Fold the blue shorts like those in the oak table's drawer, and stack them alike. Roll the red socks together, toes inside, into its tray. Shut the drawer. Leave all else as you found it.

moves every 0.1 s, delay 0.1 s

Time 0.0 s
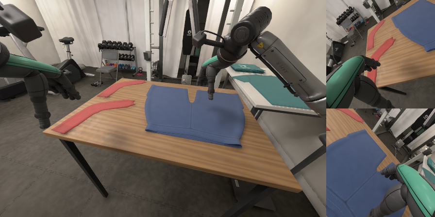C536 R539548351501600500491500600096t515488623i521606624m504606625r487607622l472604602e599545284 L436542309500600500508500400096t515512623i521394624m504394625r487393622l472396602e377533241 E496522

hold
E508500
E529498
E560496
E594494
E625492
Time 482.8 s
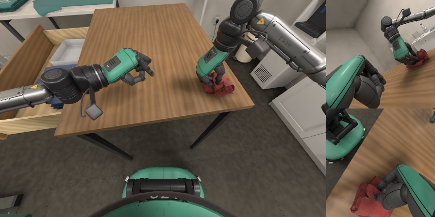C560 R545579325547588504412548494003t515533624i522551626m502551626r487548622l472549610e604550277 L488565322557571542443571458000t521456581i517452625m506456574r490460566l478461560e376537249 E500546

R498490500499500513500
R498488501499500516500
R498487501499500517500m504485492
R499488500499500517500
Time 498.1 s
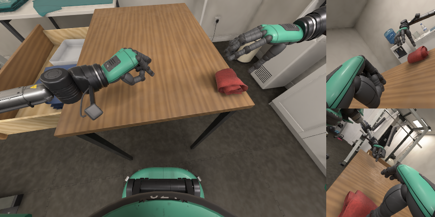C560 R561561328455589496411455492096t515488623i521606624m504606625r487607621l472604602e616554258 L488565322557571542443571458000t521456581i517452625m506456574r490460566l478461560e376537249 E500546

R487498498501500486500
R487498498501500485500
R488499498502500485500
R489501498502500485500
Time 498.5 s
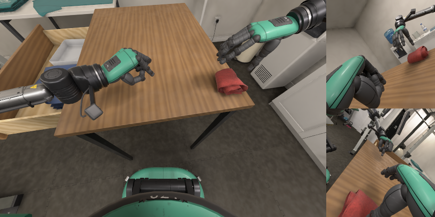C560 R557561328474597498404474491096t515488623i521606624m504606625r487607621l472604602e616551261 L488565322557571542443571458000t521456581i517452625m506456574r490460566l478461560e376537249 E500546

R489502498501500486500
R490504498501500487500
R492505498501500488500
R493504499501500490500
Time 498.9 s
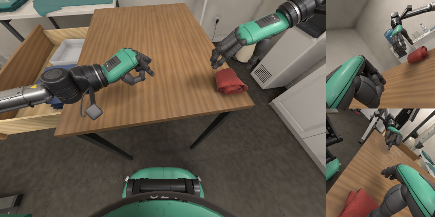C560 R554563327493600500401493491096t515488623i521606624m504606625r487607621l472604602e614549265 L488565322557571542443571458000t521456581i517452625m506456574r490460566l478461560e376537249 E500546

R495503499501500493500
R498502499500500496500
hold
R500499500
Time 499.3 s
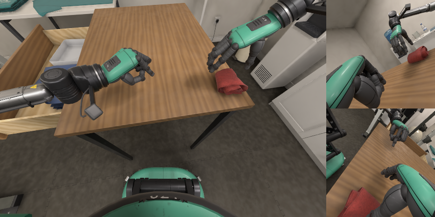C560 R553563327500600500400500491096t515488623i521606624m504606625r487607621l472604602e613549266 L488565322557571542443571458000t521456581i517452625m506456574r490460566l478461560e376537249 E500546

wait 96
R505500500
R510501501500501500500
R515503502
R517505502500501500500
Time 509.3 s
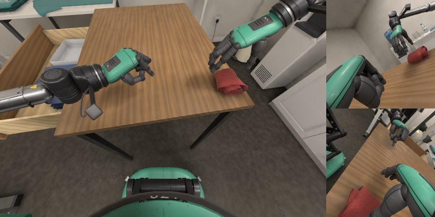C560 R555564327500600500400500492096t515488623i521606624m504606625r487607621l472604602e615548265 L488565322557571542443571458000t521456581i517452625m506456574r490460566l478461560e376537249 E500546

R516509502500501500500
R513512502
R509517502
R506520501
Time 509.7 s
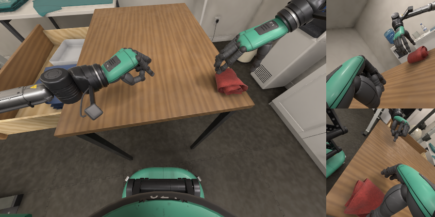C560 R561568328500600500400500493096t515488623i521606624m504606625r487607621l472604602e616549262 L488565322557571542443571458000t521456581i517452625m506456574r490460566l478461560e376537249 E500546

R503521500
R501520500
R500520500
R500520500
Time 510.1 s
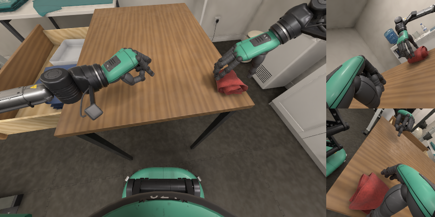C560 R562576328500600500400500492096t515488623i521606624m504606625r487607621l472604602e617551260 L488565322557571542443571458000t521456581i517452625m506456574r490460566l478461560e376537249 E500546

R500516500
R500512500
R500506500
hold
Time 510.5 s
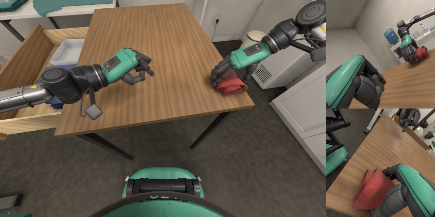C560 R562582328500600500400500492096t515488623i521606624m504606625r487607621l472604602e617552259 L488565322557571542443571458000t521456581i517452625m506456574r490460566l478461560e376537249 E500546

R500500499
hold
hold
hold
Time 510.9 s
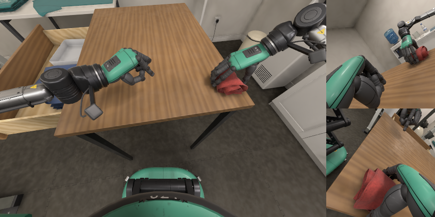C560 R562583328500600500400500492096t515488623i521606624m504606625r487607621l472604602e617552259 L488565322557571542443571458000t521456581i517452625m506456574r490460566l478461560e376537249 E500546

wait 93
R500500500500500501500t500510502i500496501m500496500r500495500l500497502
R500500500500500503500t500516502i500490501m500490500r500489500l500493504e499504499
R499500500t500516501i500488501m500488500r500488500l501491505
Rt500512500i500488500m500488500r500488500l501490504
Rt499511500i500488500m500488500r500487500l500490503
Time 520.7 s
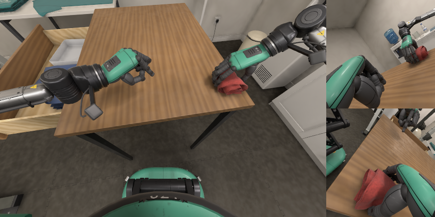C560 R562583328497600500400497493070t516506624i521591625m504592625r487591621l473593608e617553258 L488565322557571542443571458000t521456581i517452625m506456574r490460566l478461560e376537249 E500546

R499499499t499513500i500488500m500488500r500488500l500492502
R498500499t500515500i500488500m500488500r500488500l500490501
Ri500488500m500488500r500488500l500487501
R499500500t500508500i500488500m500488500r500489500l500488500
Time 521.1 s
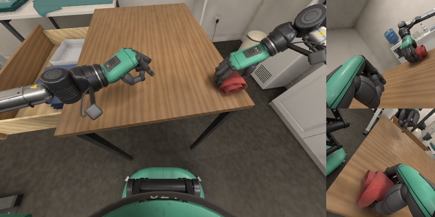C560 R562583328497600500400497493043t515520625i521577626m504578625r487578622l473581609e617553258 L488565322557571542443571458000t521456581i517452625m506456574r490460566l478461560e376537249 E500546

R499499500t500506499i500496500m500498500r500495500l500494500
Rt502524493i500488497m500494498r500496500l500495500
R498500499t504538485i500480494m500490497r500495500l500495500
Rt504535485i500479494m500488497l500495500
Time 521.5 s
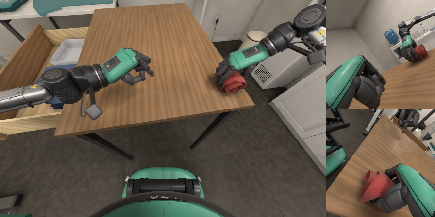C560 R561583328497600500400497492014t516538620i521566624m504569624r487570622l473572609e617553258 L488565322557571542443571458000t521456581i517452625m506456574r490460566l478461560e376537249 E500546

Rt502520491i499485496r500495500l500495500
R499499500t501511496i499488497m500494499r500495500l500495500
Rt500505499i499492498m500496499r500495500
R499499500t499498501i500495499m500498500r500495500l500497500
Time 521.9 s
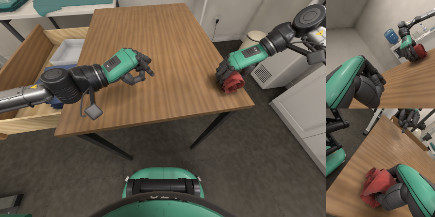C560 R561583328497600500400497492012t517539621i520566624m504567624r487566622l473566609e616553259 L488565322557571542443571458000t521456581i517452625m506456574r490460566l478461560e376537249 E500546

R499500500t498491503i500500501m500500501l500498500
R498499500t499491502m500501501
Rl500499500
R499499499t500499501
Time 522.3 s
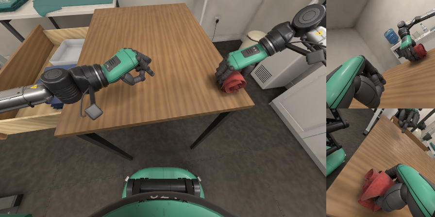C560 R560582328497600500400497492024t516528624i520567625m504567625r487562622l473564609e616553259 L488565322557571542443571458000t521456581i517452625m506456574r490460566l478461560e376537249 E500546

R499500499
hold
R499499500m500499500l500499500
R499499500r500499500
Ri501499500
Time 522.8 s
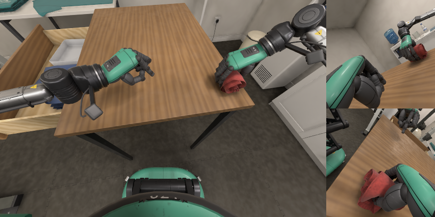C560 R560582328497600500400497493023t516528625i520567625m504567625r487562622l473563609e616553259 L488565322557571542443571458000t521456581i517452625m506456574r490460566l478461560e376537249 E500546

hold
Rr500499500
Rt500502499i500499500
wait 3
Rt500510497i499494498m500497499
R500499500t502524492i499487496m500493498
Rt504536483i499480492m500490496
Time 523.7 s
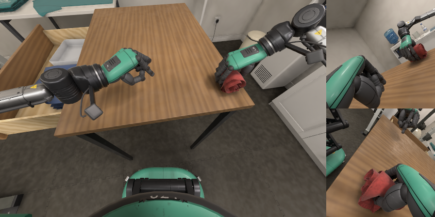C560 R560582328497600500400497493013t516535622i521563624m504564624r487562622l473563609e616553259 L488565322557571542443571458000t521456581i517452625m506456574r490460566l478461560e376537249 E500546

Rt504535482i499480492m500490496
Rr501498499l500499500
R500499499
R500498499t505532483i501479493m501490497r500497499l500498500
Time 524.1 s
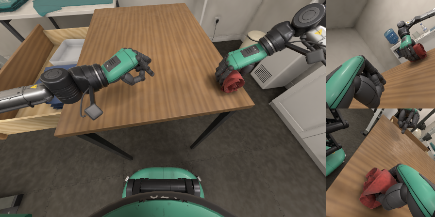C560 R560582328497600500400497492008t515539622i519562624m504563624r487562622l473563609e616553259 L488565322557571542443571458000t521456581i517452625m506456574r490460566l478461560e376537249 E500546

R500498500i501479492
R500498500t505533482m501489496r500496500l500498500
Ri500477491l500498500
R500498500m500489496
